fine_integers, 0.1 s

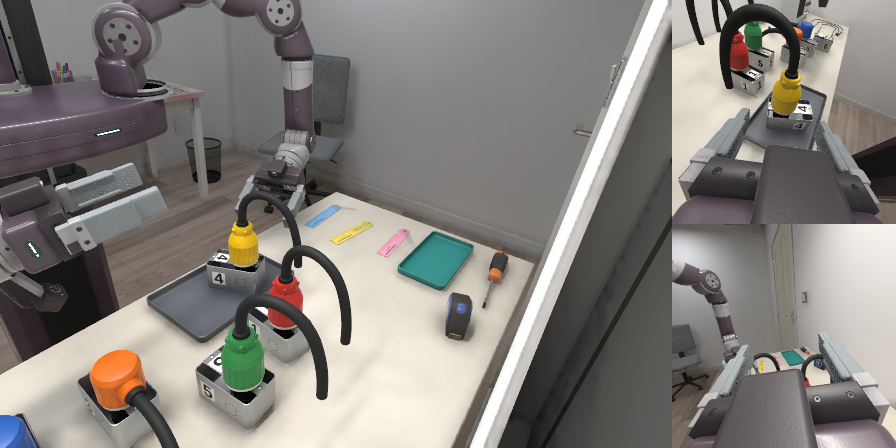R 446 -50 311, 28 94 21, 95 -30 10, 94. L 346 248 121, 29 -85 -43, -95 -33 0, 94. Camera 850 -260 512, -47 73 -50, 82 57 7
44636,-4971,31070,-12056,-10038,-16088,9400,34580,24806,12108,18206,-12956,11418,9374

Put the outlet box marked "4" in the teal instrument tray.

done
